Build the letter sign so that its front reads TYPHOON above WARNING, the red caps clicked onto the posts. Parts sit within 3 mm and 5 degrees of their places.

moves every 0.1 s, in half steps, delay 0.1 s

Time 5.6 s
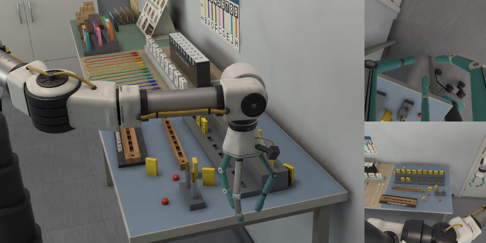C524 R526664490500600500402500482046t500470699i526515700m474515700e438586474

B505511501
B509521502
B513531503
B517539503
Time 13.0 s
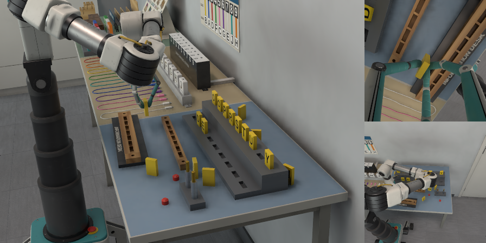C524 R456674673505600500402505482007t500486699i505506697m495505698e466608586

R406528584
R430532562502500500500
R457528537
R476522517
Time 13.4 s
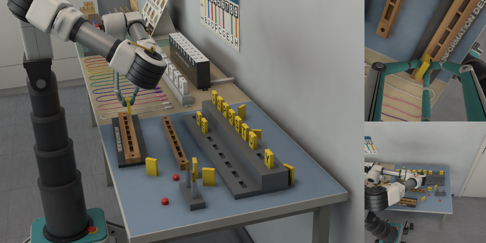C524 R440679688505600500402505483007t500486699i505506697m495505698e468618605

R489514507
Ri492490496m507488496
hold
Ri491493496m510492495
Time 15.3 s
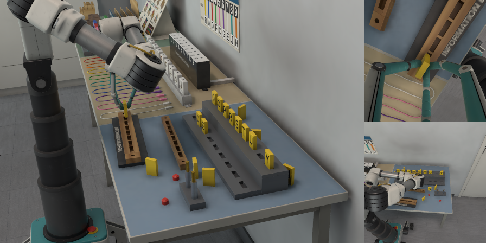C524 R438682690505600501402505483006t500485699i505505697m495505698e467621607

R492510497504500500500
R496512500
R498512502
R498512502
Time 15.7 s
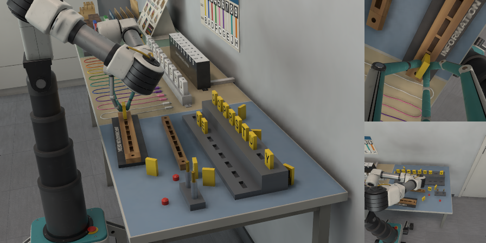C524 R437684689505600504402506484006t500485699i505505697m495505698e466622604

R498512502
R498512502
R498510502
R498510502
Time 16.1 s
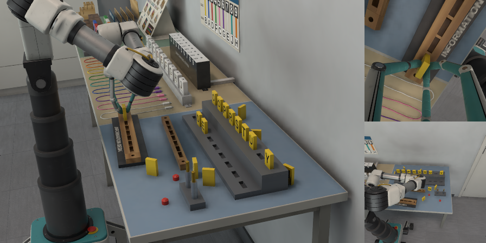C524 R437687689505600504402506484006t500485699i505505697m496505698e465623604

R498510502
hold
hold
hold
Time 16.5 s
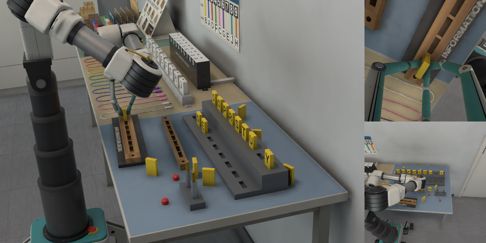C524 R437688689505600504402506484006t500485699i505505697m496505698e465623603

R498500502t500506498i496496498m505495498
R498498502t500499500i500500501m500500501
Ri501500500m499500500
Rt500499500i501501500m499501500
Rt500499499i502501499m498501499
Rt500498500i503501500m497501500
Rt500491500i511505501m488505500
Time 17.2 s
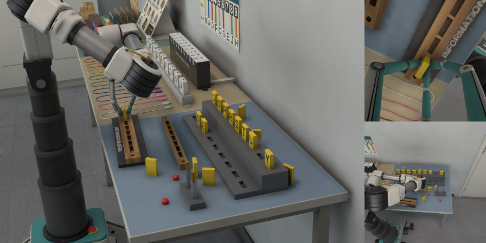C524 R437688689505600504402506484011t500483699i507507697m494507698e465623603

R498494502t500486501i516507502m483508501
R498476500t500490500i514506501m486506501
R498454500t500497500m492503501
R504440498i503501500
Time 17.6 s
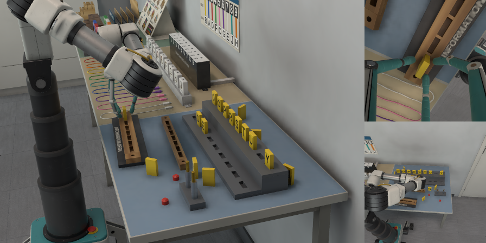C524 R437686689505600504402506484044t500469699i523514699m477514699e465622604

R515438494
R542444483e520454470
R576454471498498500500
R606464458
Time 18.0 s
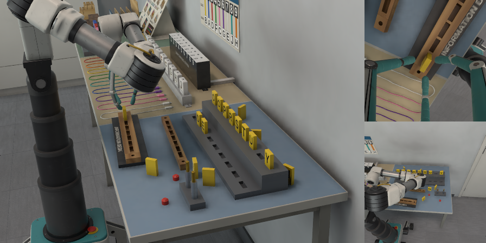C524 R439677688505600504402506484045t500470699i525514699m475515699e468618603

R625470450498496502500
R633476445498496502500
R638480444498496502500
R640482444498496502500
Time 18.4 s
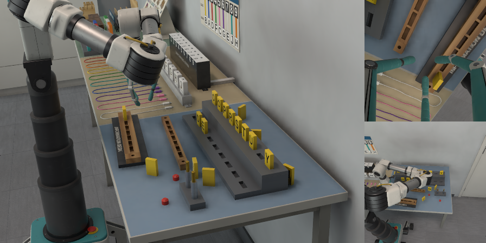C524 R461672679504600503402505481045t500470699i525514699m475515699e468606587

R640482444498494502500
R642482444498494502500
R640484442
R640484442498496500500
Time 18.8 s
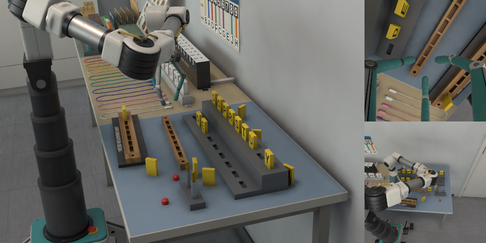C524 R482670670502600502402503479045t500470699i525514699m475515699e467601581

R640482442498496500500
R640484444498494502500
R640486444
R635492445498496500500
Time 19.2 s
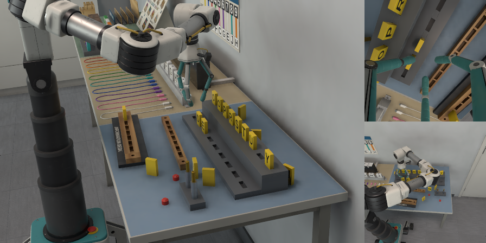C524 R505668660501600501403501476045t500470699i525514699m475515699e467597579

R627496449498496500500
R604504458
R576510469
R547512481
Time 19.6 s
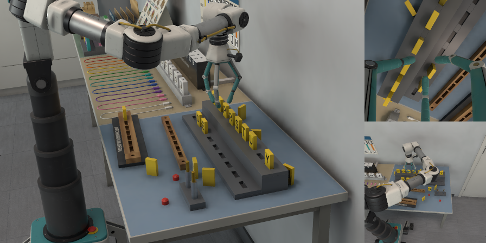C524 R528668651499600501403499474045t500470699i525514699m475515699e470594583

R523512491
R508508497
R502504498498500498500
hold
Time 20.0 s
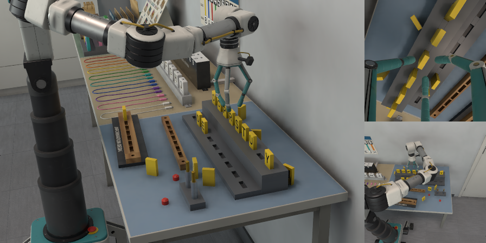C524 R533670649500600500404500474045t500470699i525514699m475515699e471595584

hold
hold
R498512502500502500500t500502500i499499500m502499500
R498528504t500504500i497498500m504497500
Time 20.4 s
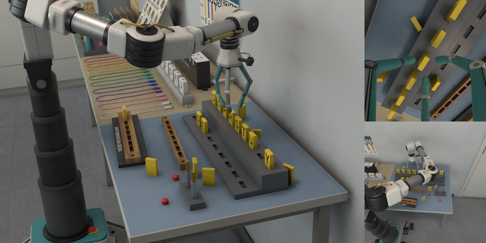C524 R533670648500600500403500474045t500471699i525514699m475515699e471595584

R496542504t500504500
R496544502t500504500i497498500m504497500
R496536502t500504500i497498500m504498500
R498526502t500504500i497498500m504498500
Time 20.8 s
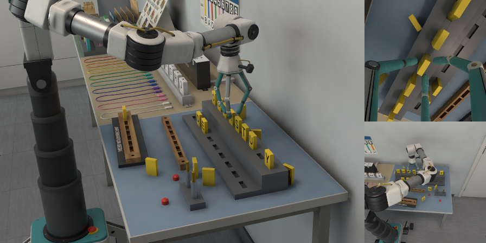C524 R533677648500600500403500474035t500476699i521512699m480511699e471597585

Rt500504500i497499500m504498500
Rt500504500i497499500m504498500
Rt500504500i497498500m504498500
Rt500504500m504498500
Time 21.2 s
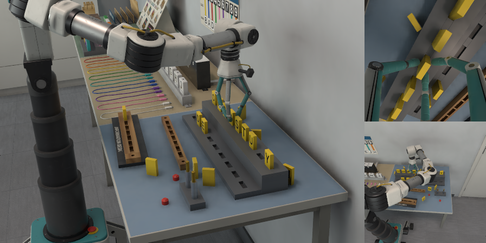C524 R533679649500600500403500475024t500481699i517510699m485509699e470598585

Rt500504500i497498500m504498500
Rt500504501i497499501m504498500
Rt500499500i497499501m500499500
Ri496498500
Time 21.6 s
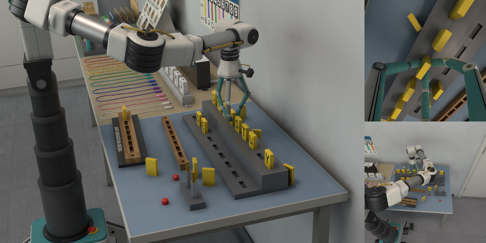C524 R533679649500600500403500474017t500485700i514509700m489507700e470598585

Ri495497500
Ri496497500
R496486502i496497500
R496464502i495496500
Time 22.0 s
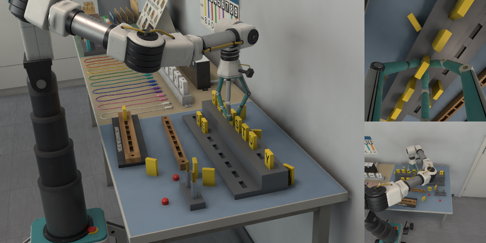C524 R533679649500600500403500474015t500483699i510506700m488507700e470598585

R485446504i498498499m501499500
R465438508t500506498i494496497m507496497
R432448514500502500500t500511497i490493495m513493495
R399466520t500513496i487491494m514492495
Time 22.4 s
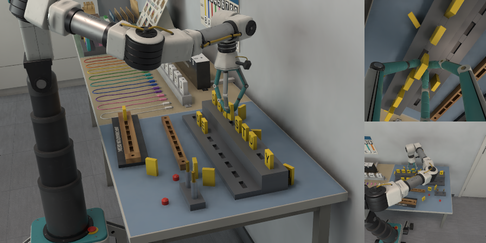C524 R528671650500600500403500475008t500484699i505505699m493505698e470595582

R372484527500504498500t500513496i490490495m508493497
R353496531t500513496i489489495m507492497
R343500532500504498500e471506458
R339504533500504500500t500512496i491489494e476506467
